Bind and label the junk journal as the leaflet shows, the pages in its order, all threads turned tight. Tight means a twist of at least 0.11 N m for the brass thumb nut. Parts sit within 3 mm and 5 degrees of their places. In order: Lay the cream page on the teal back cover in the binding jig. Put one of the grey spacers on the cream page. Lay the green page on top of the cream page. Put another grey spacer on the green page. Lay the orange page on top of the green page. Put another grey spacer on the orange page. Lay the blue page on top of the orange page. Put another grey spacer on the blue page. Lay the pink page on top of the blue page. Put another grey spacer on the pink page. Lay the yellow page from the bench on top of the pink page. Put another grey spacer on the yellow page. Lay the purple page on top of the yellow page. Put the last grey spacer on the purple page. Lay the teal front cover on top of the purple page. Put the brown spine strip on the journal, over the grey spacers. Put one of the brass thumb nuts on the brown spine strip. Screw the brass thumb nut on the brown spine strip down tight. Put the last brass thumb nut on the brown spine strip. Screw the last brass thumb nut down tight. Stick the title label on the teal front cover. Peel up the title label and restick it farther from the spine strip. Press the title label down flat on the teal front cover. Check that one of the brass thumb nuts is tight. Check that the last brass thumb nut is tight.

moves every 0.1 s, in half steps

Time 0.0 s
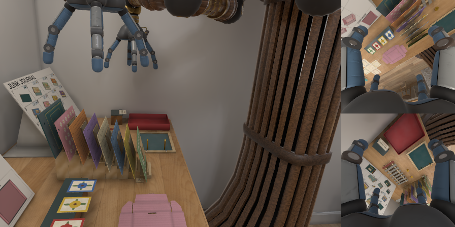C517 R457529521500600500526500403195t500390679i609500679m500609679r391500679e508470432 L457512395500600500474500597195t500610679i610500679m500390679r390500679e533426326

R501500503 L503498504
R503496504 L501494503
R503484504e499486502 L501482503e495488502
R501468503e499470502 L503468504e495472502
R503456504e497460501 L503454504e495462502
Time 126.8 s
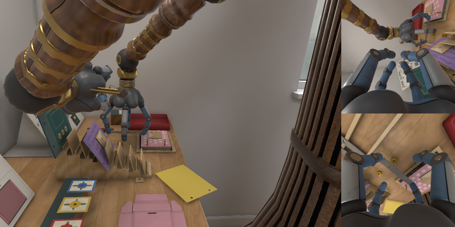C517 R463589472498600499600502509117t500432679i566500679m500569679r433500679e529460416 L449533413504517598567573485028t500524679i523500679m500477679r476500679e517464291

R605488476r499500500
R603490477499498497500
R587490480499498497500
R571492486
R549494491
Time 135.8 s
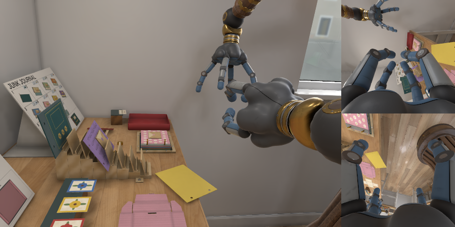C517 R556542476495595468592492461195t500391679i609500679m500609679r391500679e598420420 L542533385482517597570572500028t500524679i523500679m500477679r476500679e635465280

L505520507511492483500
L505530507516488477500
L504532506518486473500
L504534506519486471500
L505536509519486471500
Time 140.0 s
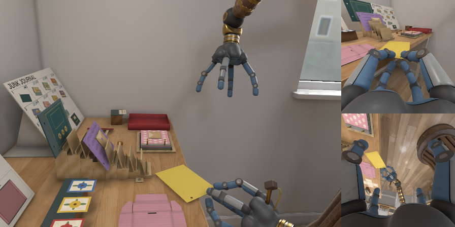C517 R556542476495595468592492461195t500391679i609500679m500609679r391500679e599420420 L538605397427500568548429552028t500524679i523500679m500477679r476500679e648524317

L481498522
L484498519
L489498514
L494498508
hold
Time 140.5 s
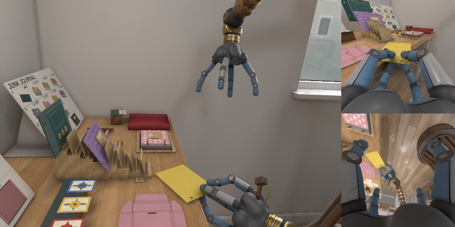C517 R556542476495595468592492461195t500391679i609500679m500609679r391500679e599420420 L534605401427500568548429552028t500524679i523500679m500477679r476500679e645525321

hold
Lt500497500i498500500m500503500r503500500
Lt500495500i496500500m500505500r505500500
Lt500495500i495500500
Lt500495500i495500500m500505500r505500500
Lt500495500i495500500m500505500r505500500
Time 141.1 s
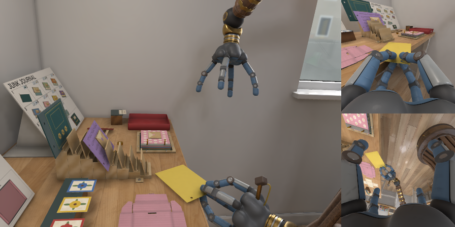C517 R556542476495595468592492461195t500391679i609500679m500609679r391500679e599420420 L534605401427500568548429552016t500517679i518500679m500482679r482500679e645525321

Lt500495500i495500500m500505500r505500500
Lt500495500i495500500m500506500r506500500
Lt500495500i495500500m500506500r506500500
Lt500498500i494500500m500506500r506500500
Lt500498499i497500499m500503498r503500498
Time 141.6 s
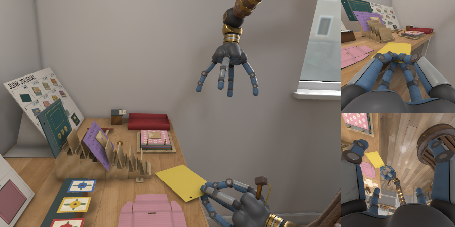C517 R556542476495595468592492461195t500391679i609500679m500609679r391500679e599420420 L534605400427500568548429552006t500513680i513500680m500487681r487500681e645525321

Lt500490493i486500491m500515490r515500490
Lt500481488i476500482m500525482r526500482
Lt500477485i469500477m500532477r532500477
Lt500479486i471500479
Lr530501478
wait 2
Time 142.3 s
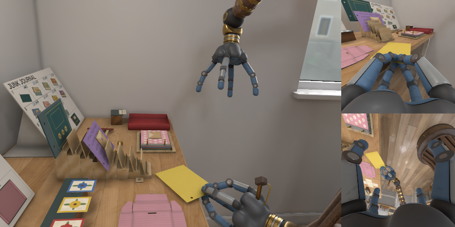C517 R556542476495595468592492461195t500391679i609500679m500609679r391500679e599420420 L534605401427500568548429552001t500510678i511500678m500489678r489500678e645525321

L502486501
L502470501
L502446501
L503426504
L504416502
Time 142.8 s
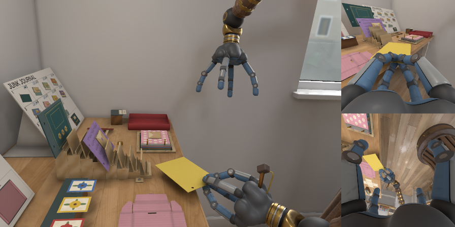C517 R556542476495595468592492461195t500391679i609500679m500609679r391500679e599420420 L534594400426501568547429552001t500510678i511500678m500489678r489500678e649521313

L504412502499502502500
L504412497495504511500
L503418495489508517500
L504436493486512524500
L507456490484514528500
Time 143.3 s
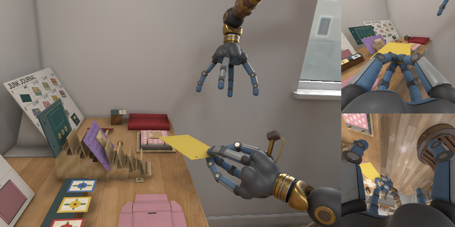C517 R556542476495595468592492461195t500391679i609500679m500609679r391500679e598420420 L535573399430498571557439555001t500510678i511500678m500489678r489500678e653512301

L507466490483514530500
L505466489481514531500
L507466490481516531500
L507466490481516529500i472499479m501530478r530502478
L507468490481514529500
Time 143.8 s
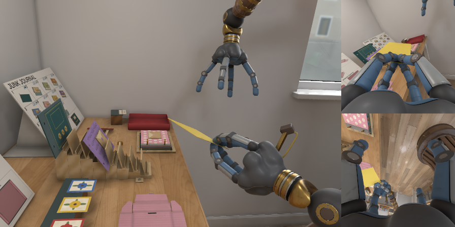C517 R556542476495595468592492461195t500391679i609500679m500609679r391500679e599420420 L537564396441494581578468554001t500510678i511500678m500489678r489500678e647503295

L507468490481514529500
L507466490483514530500
L505466489481514529500
L505466489481514529500
L505464489481514529500
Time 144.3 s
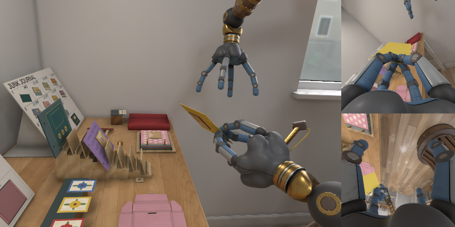C517 R556542476495595468592492461195t500391679i609500679m500609679r391500679e598420420 L538555393454495589589501546001t500510678i511500678m500489678r489500678e643494290

L507466490481514529500
L507466490481514529500
L507464490481514529500
L507464490481514531500
L507466490481514531500
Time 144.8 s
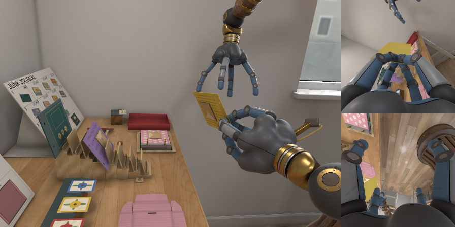C517 R556542476495595468592492461195t500391679i609500679m500609679r391500679e598420420 L540547390465500594589530533001t500510678i511500678m500489678r489500678e639483286

L506466492481514529500
L506464492482514527500
L507464490481514529500i472499480r530503478
L507466490481514529500
L506468492482514527500
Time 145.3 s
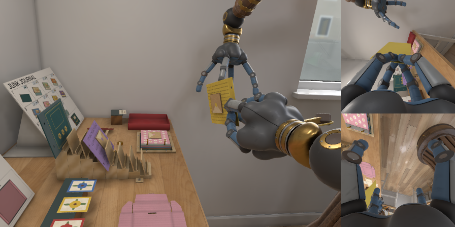C517 R556542476495595468592492461195t500391679i609500679m500609679r391500679e598420420 L542538387477510597579561512001t500510678i511500678m500489678r489500678e636471282

L505470494485512522500
L506476496489510519500
L505484498491506514500
L504490497495504506500
L503494499
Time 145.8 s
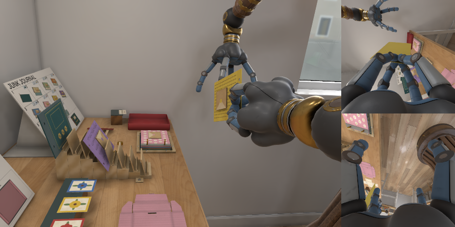C517 R556542476495595468592492461195t500391679i609500679m500609679r391500679e598420420 L543533385483518597569572499001t500510678i511500678m500489678r489500678e635464280

hold
hold
hold
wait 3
B501500500
B505501498
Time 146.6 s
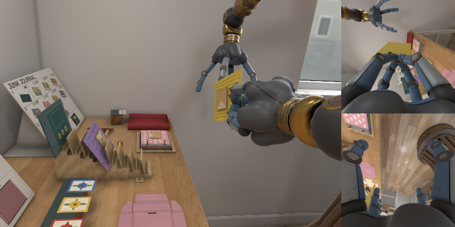C517 R556542476495595468592492461195t500391679i609500679m500609679r391500679e598420420 L543533385483518597569572499001t500510678i511500678m500489678r489500678e635463280

B510502496
B516502495
Li472498480r530504477 B521503493
B526503491
B531504489
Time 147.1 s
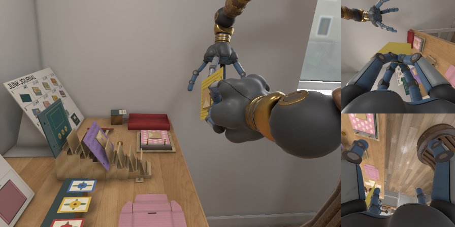C517 R546542478494595468591492458195t500391679i609500679m500609679r391500679e588420421 L530533387486518597569572497001t500510678i511500678m500489678r489500678e621464280

B535505488
B538505487
B540505486
B543505485
B545506484
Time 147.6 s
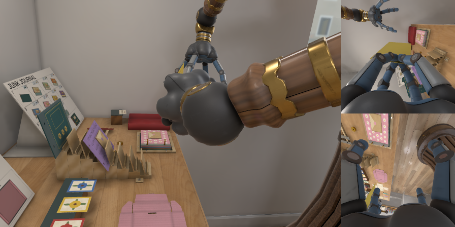C517 R526542483492595469588492454195t500391679i609500679m500609679r391500679e566420424 L505533393491518598569572493001t500510678i511500678m500489678r489500678e592464281

B546506484
B546506484
B546506484
B546506484
B544505484
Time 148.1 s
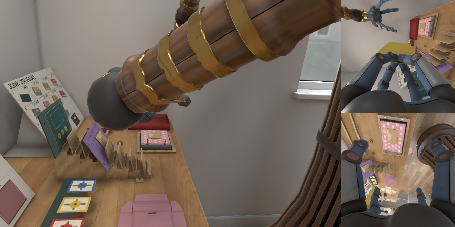C517 R504542490490595469585492448195t500391679i609500679m500609679r391500679e540420428 L477533401497518598568572489001t500510678i511500678m500489678r489500678e557463284

B542505485
B539505487
B535505488
B531504489
Lt499479486r530505478 B528504490
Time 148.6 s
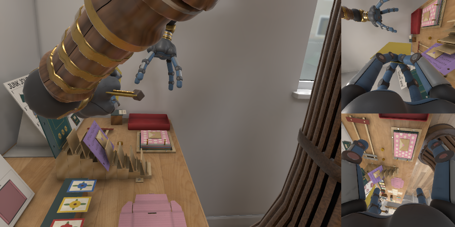C517 R487542496489595470583492444195t500391679i609500679m500609679r391500679e519420433 L456533409502518598568572486001t500510678i511500678m500489678r489500678e529463288

B523503492
B518502493
B513502495
L505496503 B507501498
hold
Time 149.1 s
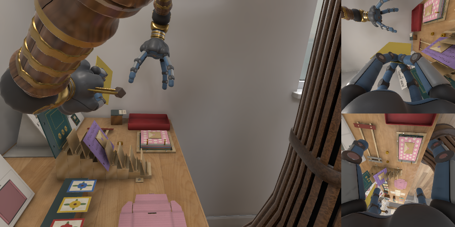C517 R480542499489595470582491443195t500391679i609500679m500609679r391500679e510419435 L448533412504518598567572484001t500510678i511500678m500489678r489500678e517463290

hold
hold
hold
hold
hold
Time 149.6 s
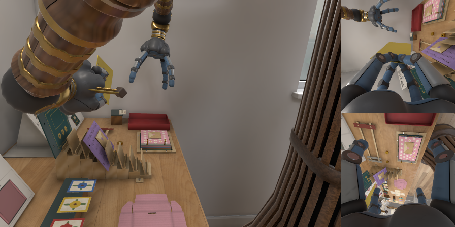C517 R481542499488595470582492443195t500391679i609500679m500609679r391500679e510420435 L449533412504518598567572485001t500510678i511500678m500489678r489500678e517463291

hold
hold
L505498509500502504500
R502500501500502500500 L506500516501506512500
R500502500497504501500 L506504529502512519500
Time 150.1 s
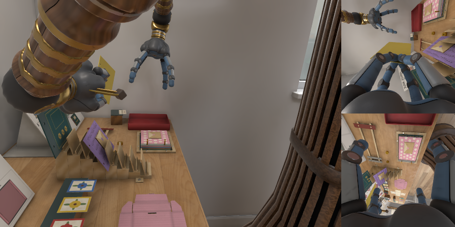C517 R480542499488595470581492442195t500391679i609500679m500609679r391500679e510420435 L449533414506517598562576483001t500510678i511500678m500489678r489500678e516464291

R500502500496506500500 L506506538504518524500
R500502500496508500500 L505506545504520529500t499479486m502530479
R498502499496508500500 L505508545503520530500
R499502497496510500500 L509506545503520530500
R500502496494512499500 L509506545503520530500
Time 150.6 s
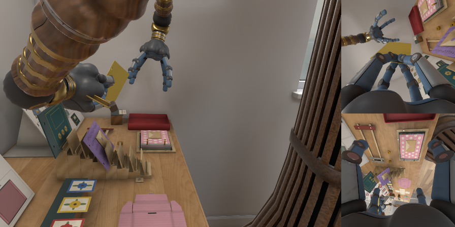C517 R479543498486593467576489436195t500391679i609500679m500609679r391500679e509419437 L450535426520518596535591476001t500510678i511500678m500490678r489500678e508470300

R500502496493514501500 L508506544503520530500
R496502498493514501500 L507506546503520530500
R498504499493512501500 L507506546503518530500
R499504497493514501500 L507506546503518530500
R499502497494514499500 L507504546503520530500
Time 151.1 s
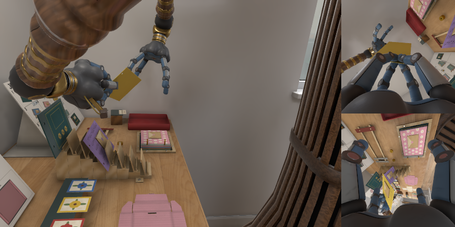C517 R478544496481591463567484427195t500391679i609500679m500609679r391500679e507418440 L452538438532522592502597476001t500510678i511500678m500490678r489500678e500474311

R499502497494512499500 L509506545501520530500
R497504496493512501500 L509506545503520530500
R497504496493514501500 L507506546504520529500
R499502497493514501500 L507506546504520529500
R500502496493514501500 L508504546503518530500
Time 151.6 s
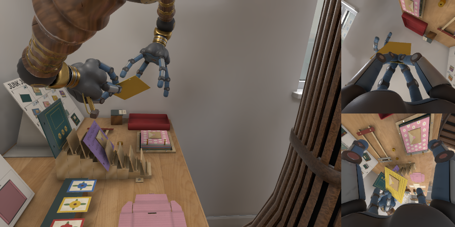C517 R476545495476588460557479420195t500391679i609500679m500609679r391500679e506417443 L453540450542530585471594482001t500510678i511500678m500490678r489500678e492475323

R500504496494512499500 L509506545503518530500
R499502497494512499500 L509506545503520530500
R499502497493510501500 L509504545503520530500
R499502497495510502500 L508504546503520530500
R498502499496508500500 L507506546503518530500
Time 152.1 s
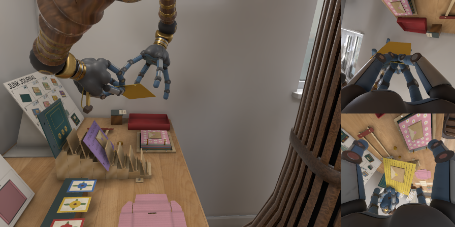C517 R475546494472586458549475416195t500391679i609500679m500609679r391500679e505417446 L455543461548539579445583492001t500510678i511500678m500490678r489500678e486473334

R501502498496506500500 L508506544503518530500t499479486i473498481r530506478
R501500498496506500500 L508504542503518530500
R501500498497506501500 L508504542502518528500
R500500500497504501500 L508502537501516525500
R502500501498504499500 L508502529501512521500
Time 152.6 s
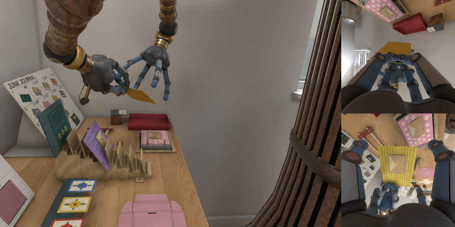C517 R475547493470585457544472415195t500391679i609500679m500609679r391500679e504417447 L457545472549550571425565506001t500510678i511500678m500490678r489500678e481470344

L506502519500508513500
L505500512501504507500
hold
hold
L502498501
hold
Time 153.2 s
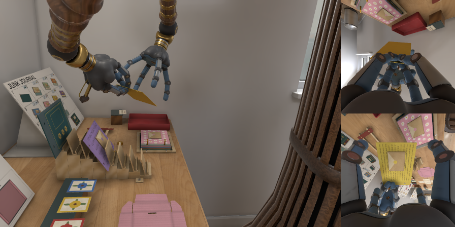C517 R475547493470585457543472414195t500391679i609500679m500609679r391500679e504417447 L457545474548553570421560509001t500510678i511500678m500490678r489500678e480469346

hold
hold
hold
R495510497497500501500
R486522491e497538492
R484532488497502501500e502556477 Lt499479486
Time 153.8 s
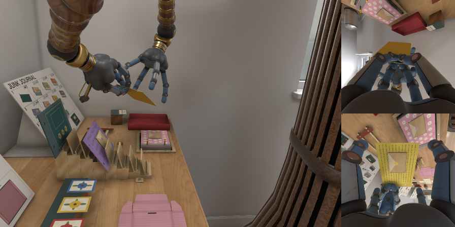C517 R472550491470584456543471415195t500391679i609500679m500609679r391500679e504420446 L457545474548553570421560509001t500510678i511500678m500490678r489500678e480469346

R486536484e503550481 Lt499479486r530507478
R491528487499500502500e499534497 Lt499479486
R495516491e498520504 Lt499479486
R501508498e498512504 Lt499479486m503529479
Re498506504 L503498504t499479486
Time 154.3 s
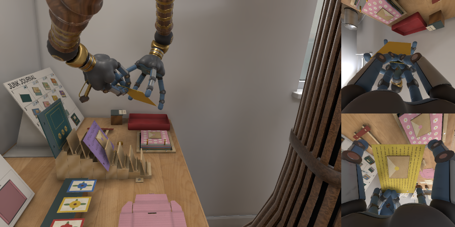C517 R470556489469584455543470415195t500391679i609500679m500609679r391500679e505427443 L457545474548553570421560509001t500510678i511500678m500490678r489500678e480470346

R504498502500500500500 Lt499479486
Rt500503500i497500500m500497500r503500500 L504498502500502500500t499479486
Rt500509500i492500500m500492500r508500500 Lt499479485
Rt500512500i488500500m500488500r512500500 Lt499479485
Rt500510500i489500500m500489500r511500500 Lt499479485i473497481
